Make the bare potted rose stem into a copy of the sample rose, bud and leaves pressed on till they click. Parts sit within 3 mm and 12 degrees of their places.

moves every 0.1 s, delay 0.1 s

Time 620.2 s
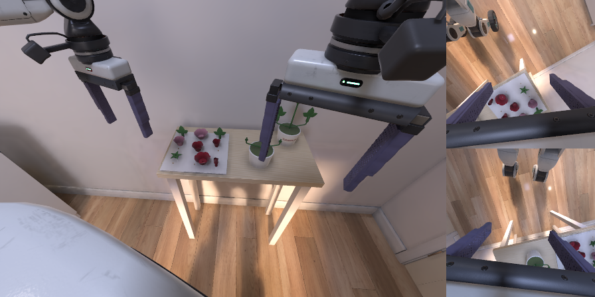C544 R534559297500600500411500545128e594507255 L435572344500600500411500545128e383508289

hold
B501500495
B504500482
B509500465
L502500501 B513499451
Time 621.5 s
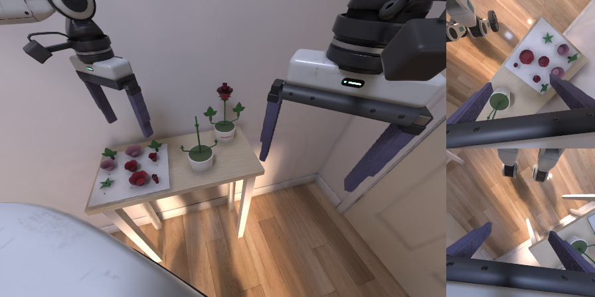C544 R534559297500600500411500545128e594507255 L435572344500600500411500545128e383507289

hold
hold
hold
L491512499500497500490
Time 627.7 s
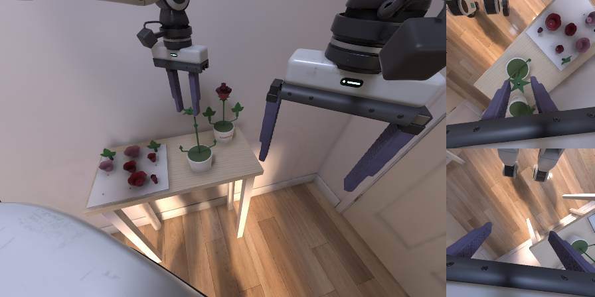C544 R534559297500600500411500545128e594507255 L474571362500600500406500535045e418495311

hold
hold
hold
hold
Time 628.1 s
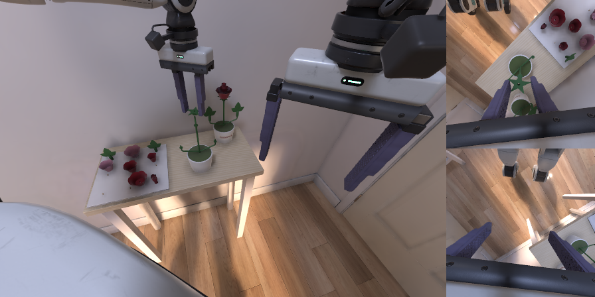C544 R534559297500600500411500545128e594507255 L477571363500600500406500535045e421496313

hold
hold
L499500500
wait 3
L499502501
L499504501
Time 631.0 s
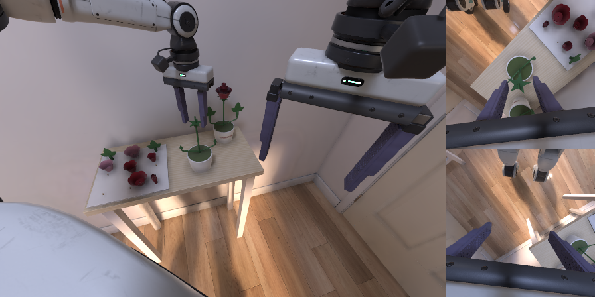C544 R534559297500600500411500545128e594507255 L476582363500600500406500535055e420500315

L500491500
L500482500
L500478500
L497479499
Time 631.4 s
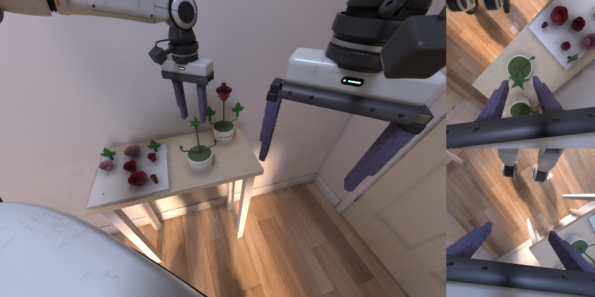C544 R534559297500600500411500545128e594507255 L476577363500600500406500535055e420498314

L483482497
L467486495500501500500
L456495492500502500500
L452506491499502501503
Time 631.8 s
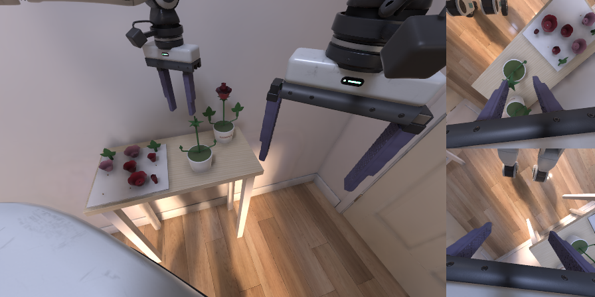C544 R534559297500600500411500545128e594507255 L466569362500600501407500536055e414497310

L456519489499502501500
L463530486500503500508
L471538485500503500500
L476542485500502501504
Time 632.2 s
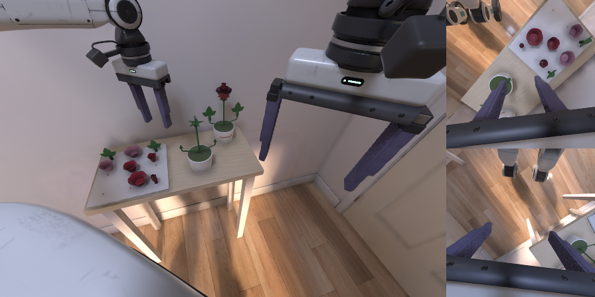C544 R534559297500600500411500545128e594507255 L448579356501600500408501539063e396505304

L478543485499502501500
L479544484499502500505
L478544484500502500500
L478543484500502501500
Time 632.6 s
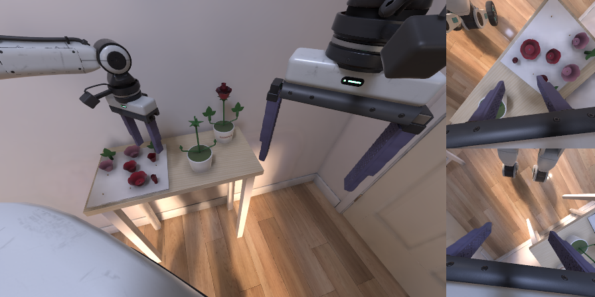C544 R534559297500600500411500545128e594507255 L440596350500600500409500542072e385518299

L476541483500502501500
L475539482500502500500e480567474
L477532483e487565471
L479522486500500501503e493549473
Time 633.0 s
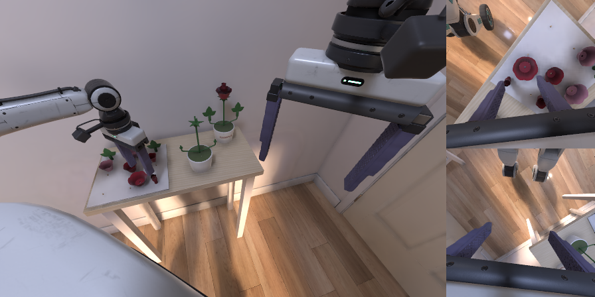C544 R534559297500600500411500545128e594507255 L428617342501600500411501545072e376542290

L488511492
hold
hold
hold
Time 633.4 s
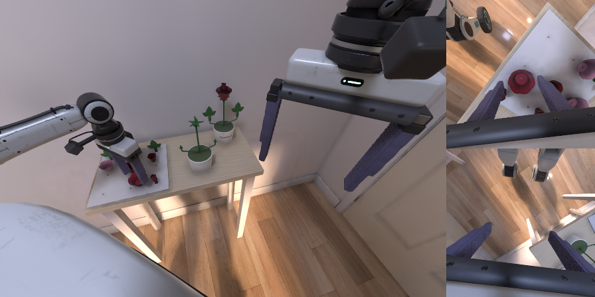C544 R534559297500600500411500545128e594507255 L424621339500600500411500545075e374556282

hold
hold
L500502502
L500504503
L500507502
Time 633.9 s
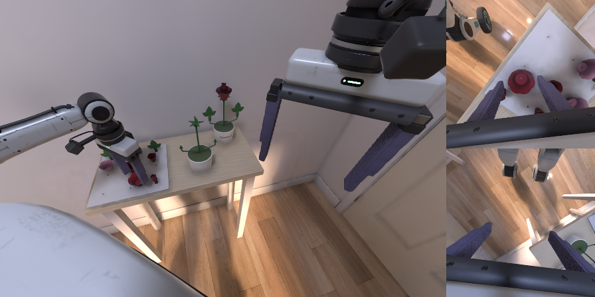C544 R534559297500600500411500545128e594507255 L424621339500600500411500545075e374555283

L500509501
L500509500
L500507500
L500504500
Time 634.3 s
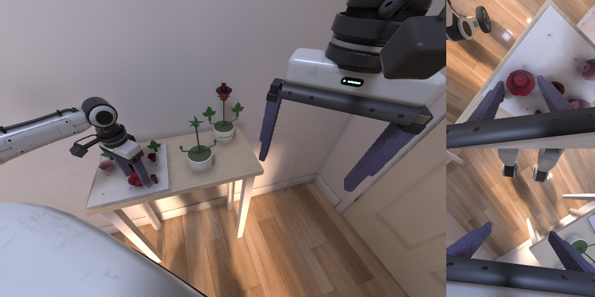C544 R534559297500600500411500545128e594507255 L424625340500600500411500545075e375554283

hold
hold
L500500500500500500475
hold
hold
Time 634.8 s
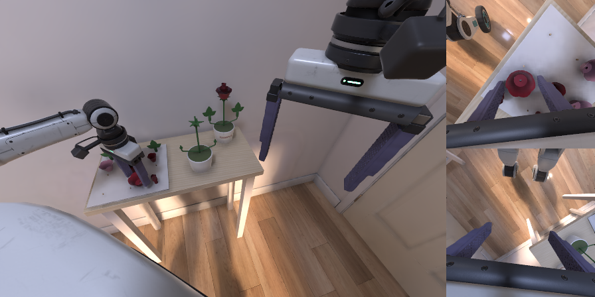C544 R534559297500600500411500545128e594507255 L424626340500600500411500545075e375554283

hold
hold
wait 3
L501487500
L501472500
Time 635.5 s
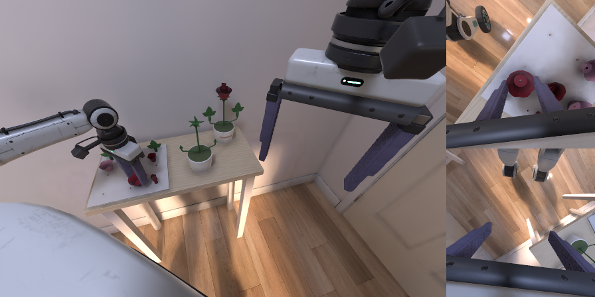C544 R534559297500600500411500545128e594507255 L424626340500600500411500545056e375554283

L501460500
L504453501
L513452505
L522455509
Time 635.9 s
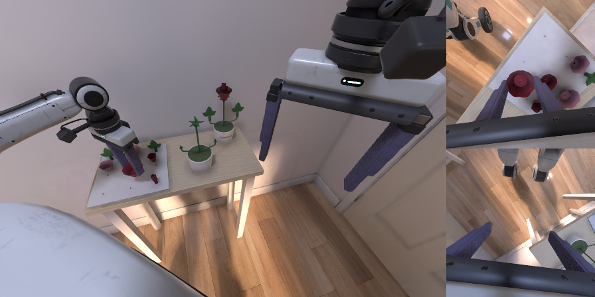C544 R534559297500600500411500545128e594507255 L425609340500600501411500545056e375552285

L528458513
L532461515500501499500e520434522
L534463515e526444520
L535464515e529453518
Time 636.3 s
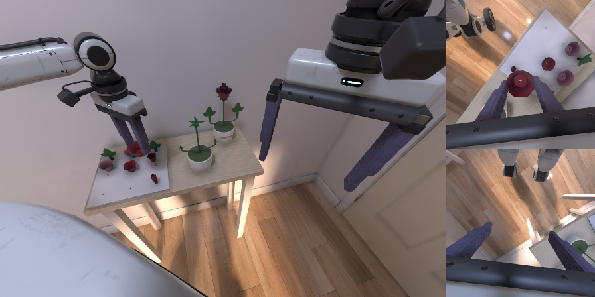C544 R534559297500600500411500545128e594507255 L434592344499600500411499545056e381525295

L535463516e532459516
L536463515e534465515
L538466516
L540472517500501499500
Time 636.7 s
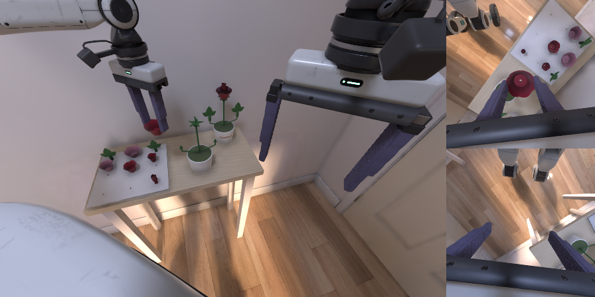C544 R534559297500600500411500545128e594507255 L452574352500600500411500546056e395506303

L543482519
L544492520
L536502516501500500500
L524507511
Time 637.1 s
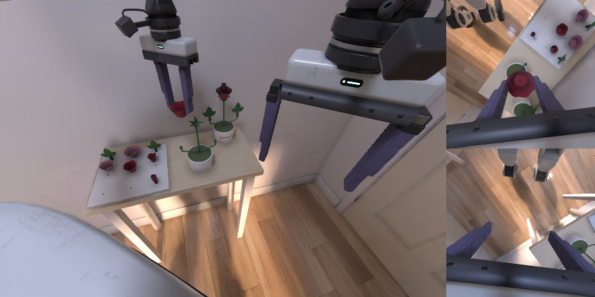C544 R534559297500600500411500545128e594507255 L471565360500600499412500547056e415496311

L511505505
hold
hold
hold
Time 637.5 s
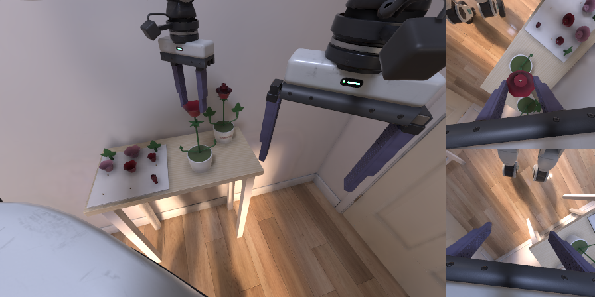C544 R534559297500600500411500545128e594507255 L477567363500600500411500547056e421496313

hold
hold
L500502501
L499505501
L499506500
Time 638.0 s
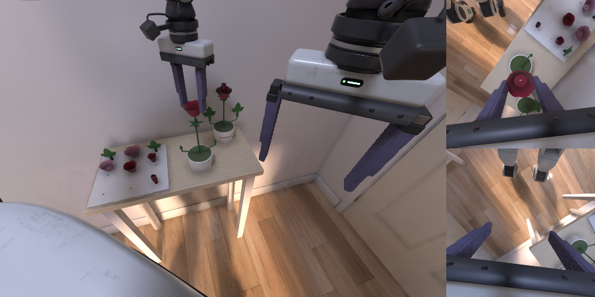C544 R534559297500600500411500545128e594507255 L477567363500600500411500547056e421496313

L500507500
L500508500
L500510500
L500512500
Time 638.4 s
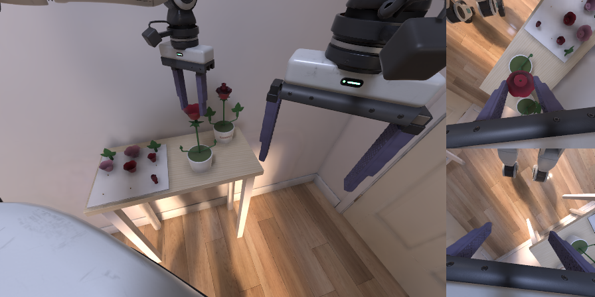C544 R534559297500600500411500545128e594507255 L477570363500600500412500547056e421497314

L500513500
L500508500
hold
hold
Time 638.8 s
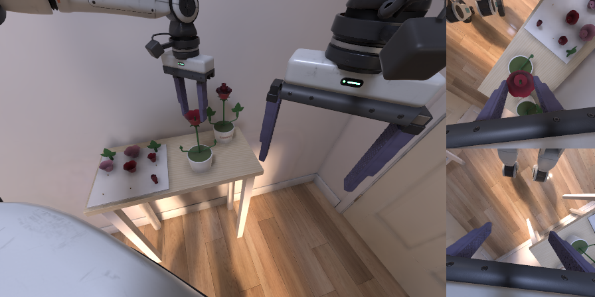C544 R534559297500600500411500545128e594507255 L477575363500600500412500547056e420499314

L500500500500500500512
hold
hold
hold
L500498500
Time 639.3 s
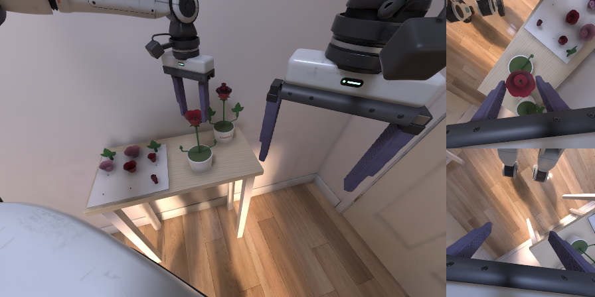C544 R534559297500600500411500545128e594507255 L477575363500600500411500547068e420499315

L500491500
L497484500
L483483497
L467487495
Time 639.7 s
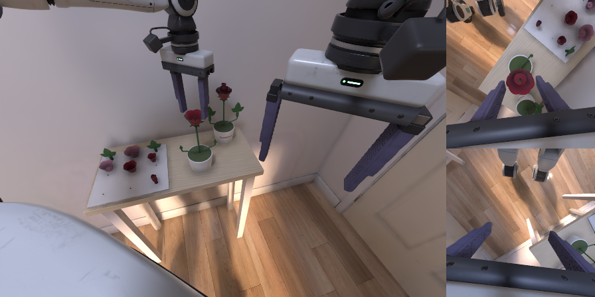C544 R534559297500600500411500545128e594507255 L476572363500600500411500547068e420498314

L455495494500499500500
L451503493500498500500
L451512493
L453519495500498501497
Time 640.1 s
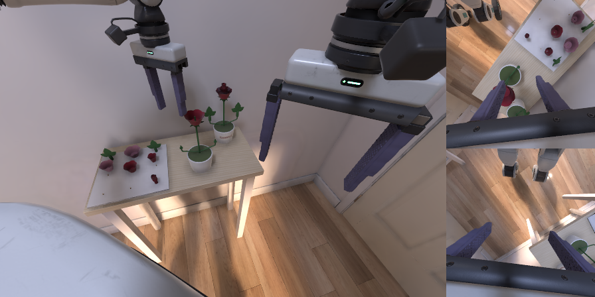C544 R534559297500600500411500545128e594507255 L461569361500600500411500546068e405500307

L456525496
L459530496499498501500
L460532497500498500496
L461532498500498500500e474536486
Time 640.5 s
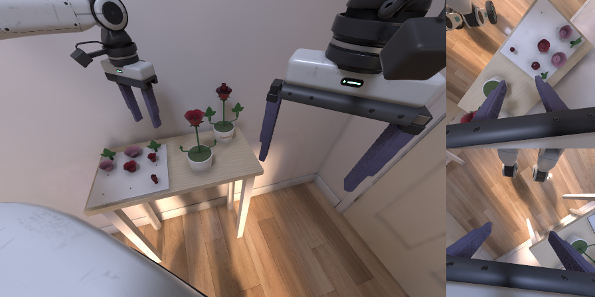C544 R534559297500600500411500545128e594507255 L439580358500600500410500543065e390511301

L461532497e478540487
L460532497500498501497
L460532497500498501500
L460532497500498501500
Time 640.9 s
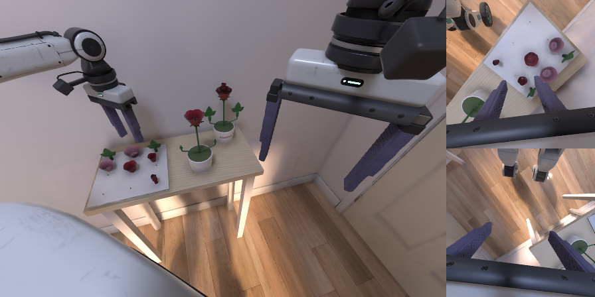C544 R534559297500600500411500545128e594507255 L422594357501600500409501540061e379529294

L460532497
L460532498500498501500e495540483
L459532498e497530484
L460531497500499501497e498524485
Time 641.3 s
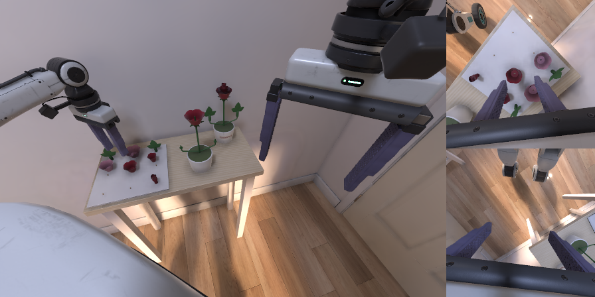C544 R534559297500600500411500545128e594507255 L404608356501600500408501538061e375550286

L466526498
L474519499
L486510499
L496503500
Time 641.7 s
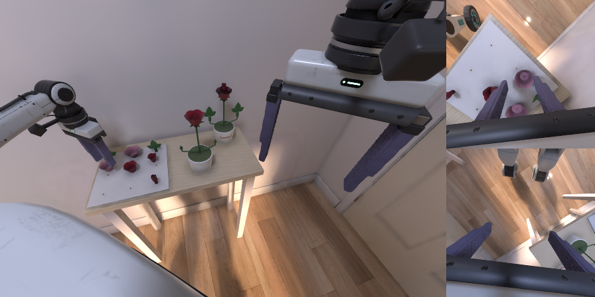C544 R534559297500600500411500545128e594507255 L389620354501600500407501537058e375558281

hold
hold
hold
hold
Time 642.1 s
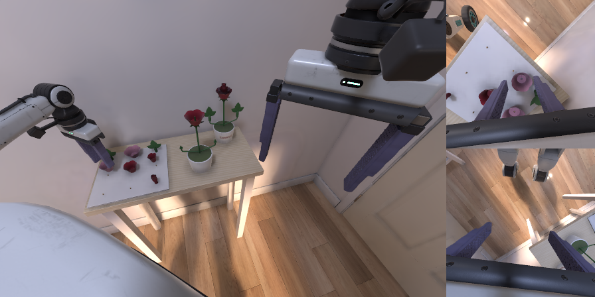C544 R534559297500600500411500545128e594507255 L388621354500600500407500537058e375559280

L499502502
L499504504
L500508503
L500511501
L500508500
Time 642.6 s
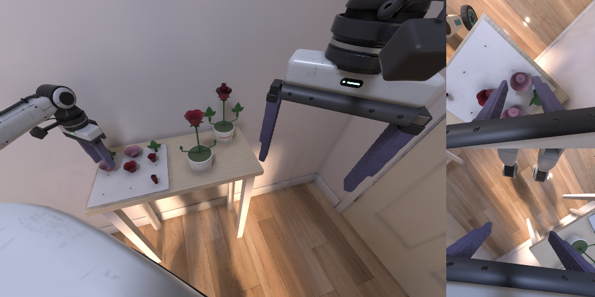C544 R534559297500600500411500545128e594507255 L388623355500600500407500537058e375558281

hold
L500500500
L500500500500500501479
hold
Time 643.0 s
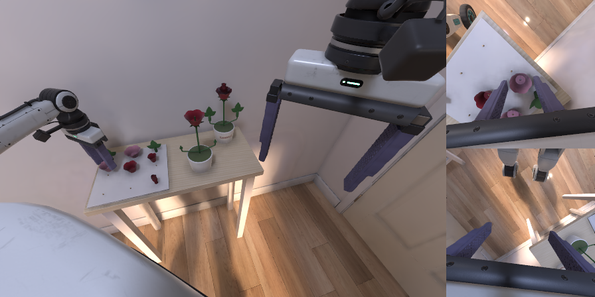C544 R534559297500600500411500545128e594507255 L388625355500600500407500537058e375559281

hold
hold
hold
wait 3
L500486500
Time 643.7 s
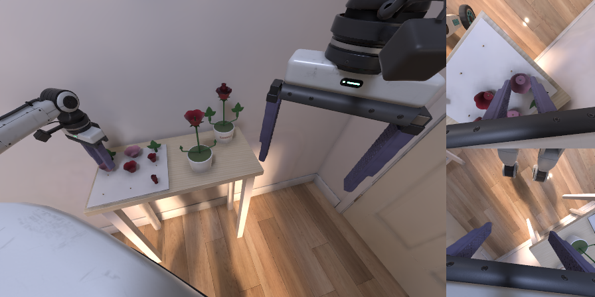C544 R534559297500600500411500545128e594507255 L388625355499600500407499537043e375558281

L500471500500499500500
L502459499500498500500
L507453500500498500500
L520455501499498500500
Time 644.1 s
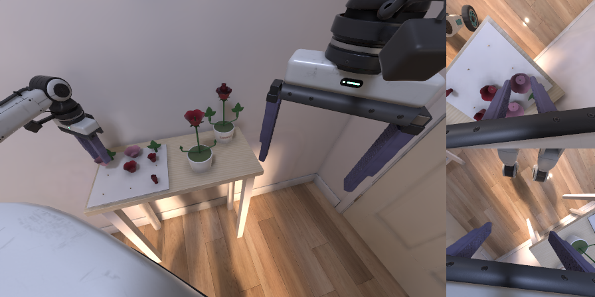C544 R534559297500600500411500545128e594507255 L388614355499600501407499536043e375557282

L532461503499497500500
L540467503499497500500
L545472504500497499500
L547473504500497499500
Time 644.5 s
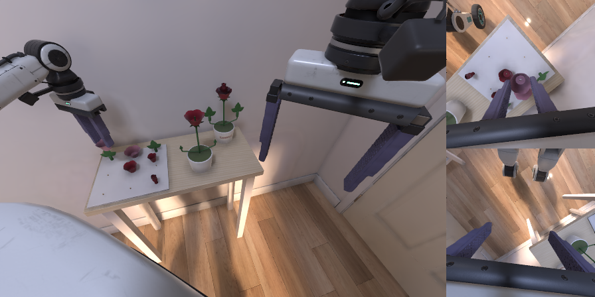C544 R534559297500600500411500545128e594507255 L401596356499600500405499532043e376545288

L547473504500497499500e513454517
L547474504500497498500e517459517
L548474504500497498500
L547472505
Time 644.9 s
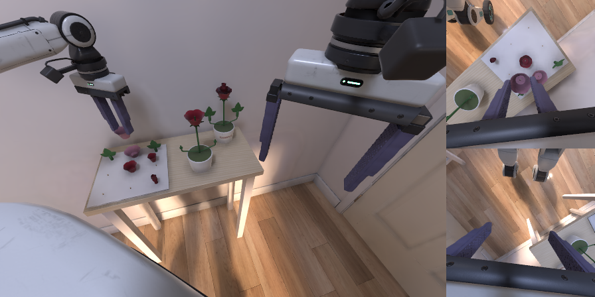C544 R534559297500600500411500545128e594507255 L421584358499600500404499527043e381525296

L547473504500498499500
L547474504500497499500
L547474505500497499500
L549476505501497499500
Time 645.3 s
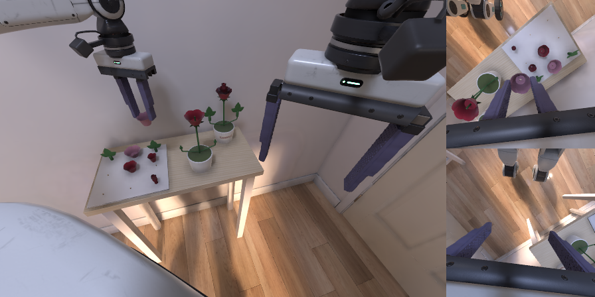C544 R534559297500600500411500545128e594507255 L442572360499600500403499524043e394508303

L550480504501497499500
L551487504
L550494504
L540502503
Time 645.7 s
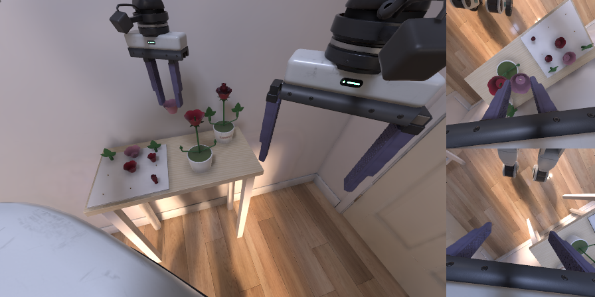C544 R534559297500600500411500545128e594507255 L464563362499600500402499520043e411498309

L527507503
L513505502
hold
hold
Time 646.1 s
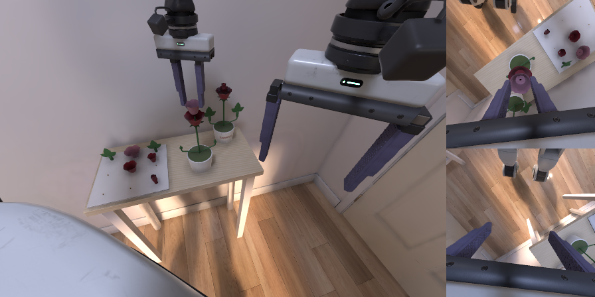C544 R534559297500600500411500545128e594507255 L477565363499600500402499520043e421496313

hold
L500505500
L499510500
L499511500
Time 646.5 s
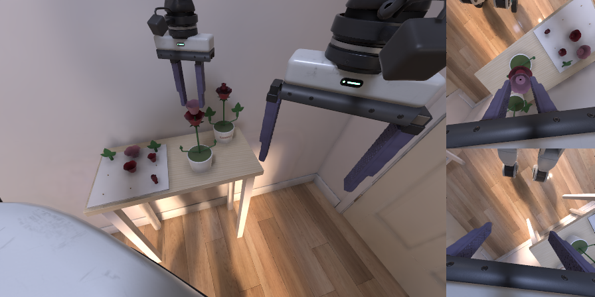C544 R534559297500600500411500545128e594507255 L477566363500600501402500520043e421496313

L500509500
L500511500
L500513500
L500509500
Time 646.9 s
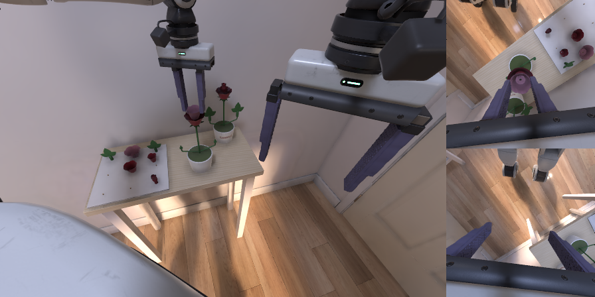C544 R534559297500600500411500545128e594507255 L477570363500600500402500520043e420497314

hold
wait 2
L500500500500500500510
hold
hold
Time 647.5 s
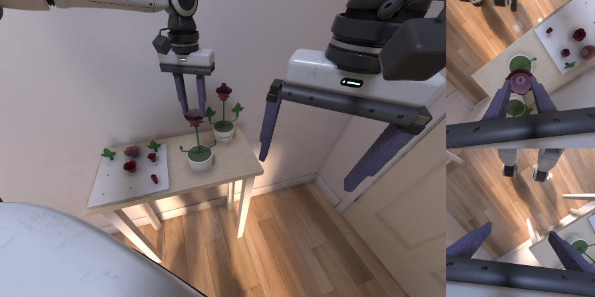C544 R534559297500600500411500545128e594507255 L477573363500600500402500520043e420498314

hold
hold
hold
L500497500
L500491500
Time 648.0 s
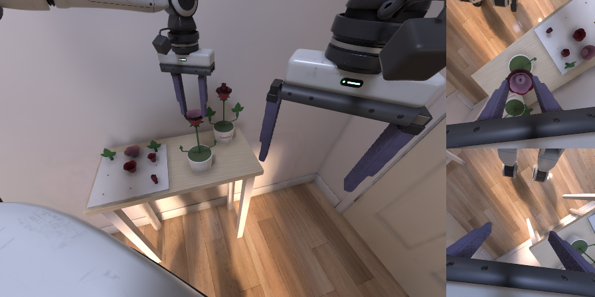C544 R534559297500600500411500545128e594507255 L477573363500600500402500520053e420498314

L491486499
L475485496
L460491494e467507489
L453499493
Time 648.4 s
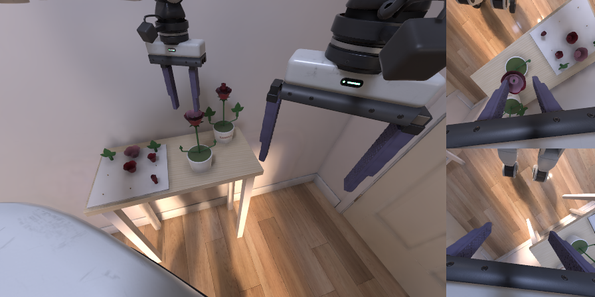C544 R534559297500600500411500545128e594507255 L472567362500600501402500520053e416497312

L454511495
L460524498
L467534501499500501497
L475542504
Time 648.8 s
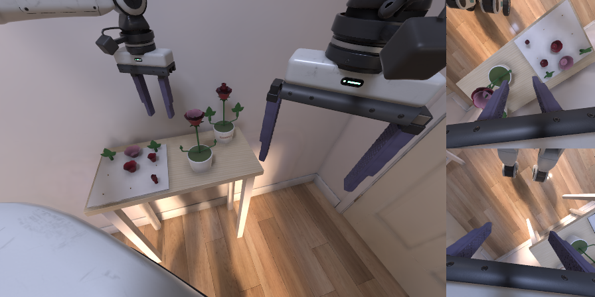C544 R534559297500600500411500545128e594507255 L451574360501600501402500520053e400504306

L480546505
L482546506
L482546506501500500496
L482546506
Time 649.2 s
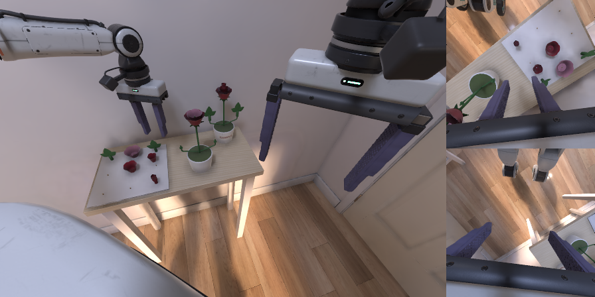C544 R534559297500600500411500545128e594507255 L442594362500600500402500520046e394513306

L481545506
L479544507
L479539506
L480530506
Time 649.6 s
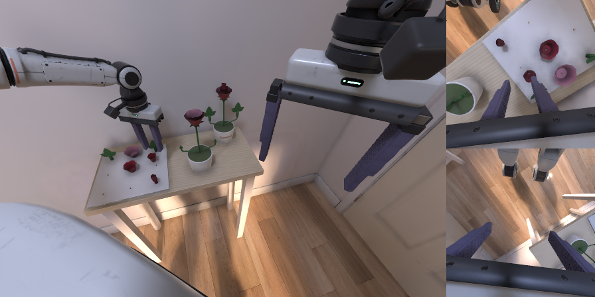C544 R534559297500600500411500545128e594507255 L433614365500600500402500520046e393520307

L486518505
L494507502
L499501500
hold
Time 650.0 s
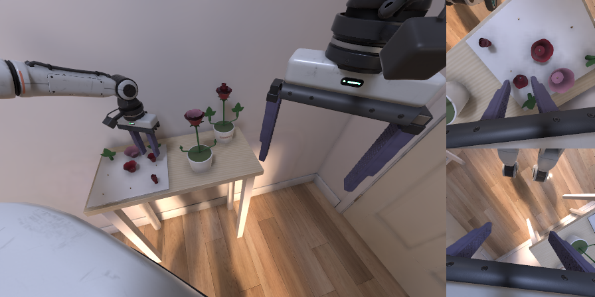C544 R534559297500600500411500545128e594507255 L428621366500600500402500520046e392523308

hold
L500505501
L500509501
L500509501
